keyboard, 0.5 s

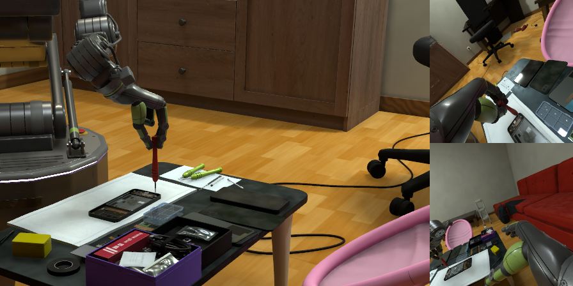R -563 277 1194, 85 50 16, 31 -22 -93, 96, tips 15 -12 123, 21 106 124, 4 106 125, -13 107 122, -28 104 102. L -120 397 1334, 13 99 3, -77 12 -62, 0, tips 13 -41 124, 24 -56 126, 6 -54 125, -11 -43 56, -22 -42 51. Camera 796, 1 28 96, 100 -2 0

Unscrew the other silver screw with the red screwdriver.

L> r3 w3 e45 j1
